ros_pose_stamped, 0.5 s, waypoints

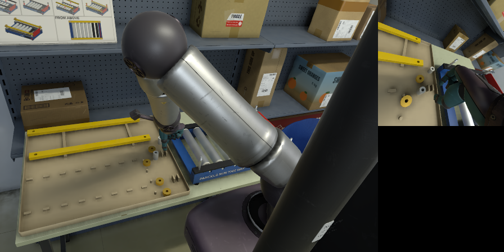R 519 71 79, 2 -2 -100, 85 -53 3, 14, tips 14 26 125, 15 67 125, 6 43 74, -10 40 66, -22 39 59. Base. Camera -157 358 710, 71 -38 -59, -39 -91 13
pose: {position: {x: 0.5190, y: 0.0712, z: 0.0786}, orientation: {x: 0.876, y: 0.483, z: 0.005, w: 0.013}}
gripper: {position: 0.0141}
thumb: {thumb_x: 0.0144, thumb_y: 0.0261, thumb_z: 0.1247}
index: {index_x: 0.0155, index_y: 0.0670, index_z: 0.1250}
middle: {middle_x: 0.0062, middle_y: 0.0434, middle_z: 0.0738}
ring: {ring_x: -0.0101, ring_y: 0.0403, ring_z: 0.0658}
little: {little_x: -0.0216, little_y: 0.0390, little_z: 0.0593}
base: {forward: 0.0000, left: 0.0000, turn_left: 0.000}

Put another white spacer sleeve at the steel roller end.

pose: {position: {x: 0.5284, y: 0.1046, z: 0.0556}, orientation: {x: 0.866, y: 0.500, z: 0.004, w: 0.013}}
gripper: {position: 0.0135}
thumb: {thumb_x: 0.0146, thumb_y: 0.0262, thumb_z: 0.1247}
index: {index_x: 0.0154, index_y: 0.0666, index_z: 0.1249}
middle: {middle_x: 0.0061, middle_y: 0.0431, middle_z: 0.0735}
ring: {ring_x: -0.0102, ring_y: 0.0403, ring_z: 0.0653}
little: {little_x: -0.0210, little_y: 0.0383, little_z: 0.0587}
